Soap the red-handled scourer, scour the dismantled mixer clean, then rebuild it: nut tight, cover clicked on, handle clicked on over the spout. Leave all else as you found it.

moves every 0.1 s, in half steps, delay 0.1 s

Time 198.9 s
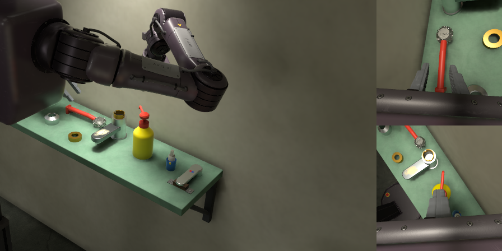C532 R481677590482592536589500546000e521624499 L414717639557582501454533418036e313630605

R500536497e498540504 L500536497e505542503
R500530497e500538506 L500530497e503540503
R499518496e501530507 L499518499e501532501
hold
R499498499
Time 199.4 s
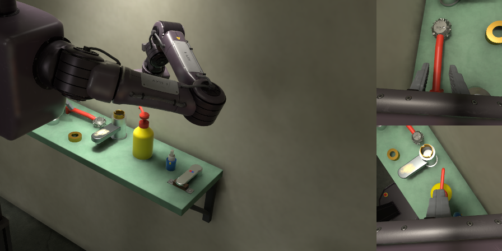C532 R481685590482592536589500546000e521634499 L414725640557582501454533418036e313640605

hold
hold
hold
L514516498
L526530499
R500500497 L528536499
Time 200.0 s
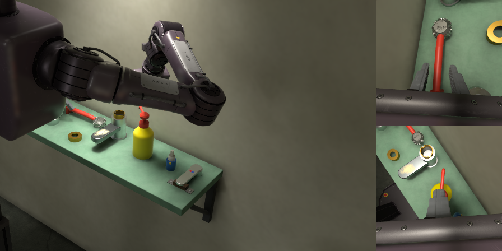C532 R481685590482592536589500546000e521634499 L415726640557582501454533418036e314641605

L526534499
L521530497
L517526498500498500464
L511516498
L506506498
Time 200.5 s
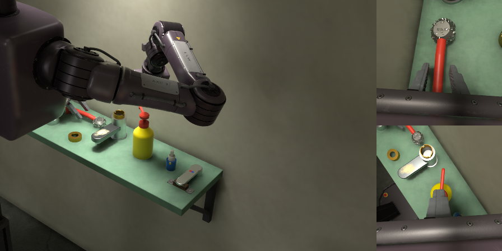C532 R481685590482592536589500546000e521634499 L422735640557582501454533417036e321648607

hold
hold
hold
hold
hold
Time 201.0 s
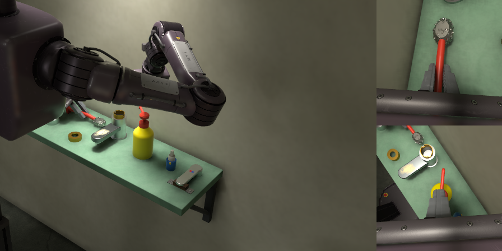C532 R481685590482592536589500546000e521634499 L423736640557582501454533417013e322648607

hold
hold
hold
L499498496
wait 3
R500512497e501494499 L500476482
R502526496e503490495 L501450462
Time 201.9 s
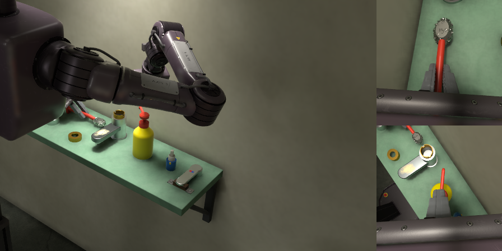C532 R481685590482592536589500546000e521634499 L423736640557582501455533417012e322648607

R503528495e503492495 L504434441
R502524496e502498496 L507426427
R502514496e500500500 L512426420
L519430419
L533436423500494500500
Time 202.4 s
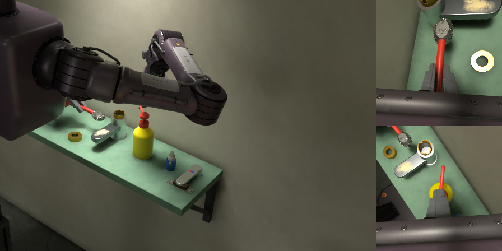C532 R481691590482592536589500546000e522633498 L424719624557582501455533417012e314642605

L548444428500486500500
L567464440500476500500
L583484461500466500500
L593504482500460500500
L597516497500460500500
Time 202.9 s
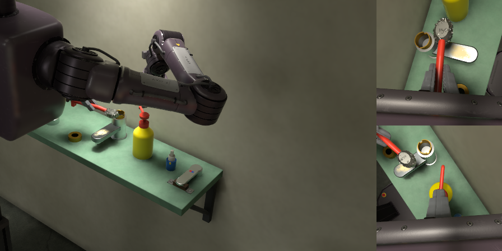C532 R481691590482592536589500546000e522633498 L440707607556582511470533410012e325649609

L585518502501468499500
L564514502501478499500
L531506502501488499500
R496498498
L496498498499500499500
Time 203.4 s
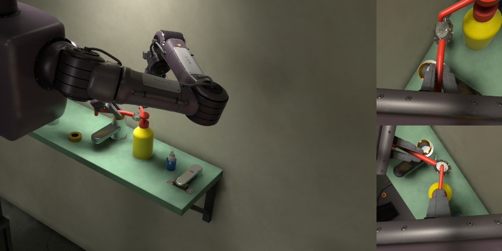C532 R482691590482592536589500546000e522633497 L460711608551582526494533406012e348659609

hold
hold
hold
hold
R497498497
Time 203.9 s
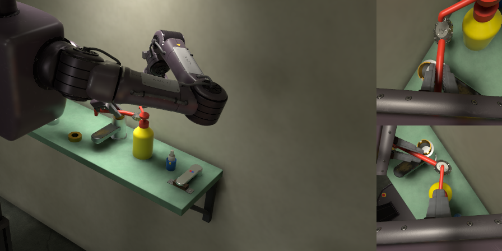C532 R481691590482592536589500546000e522633498 L459711607552582525494533406012e348659609

hold
R497496497
hold
hold
hold
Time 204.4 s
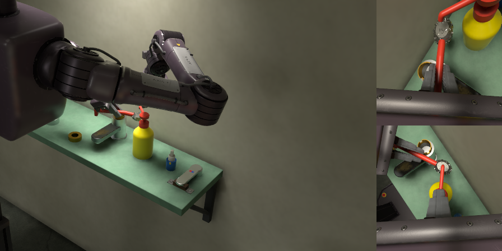C532 R481691590482592536589500546000e522633497 L459711607552582525494533406012e348659609

R497516500
R497530503501500501500
R496532501
R499528499
R499528499
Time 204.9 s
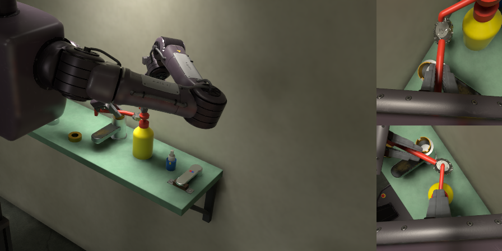C532 R481697590481591536589500546000e521635497 L459711608552582525494533406012e348659609

R499530499
R499536499
R499540499
R499536499
hold
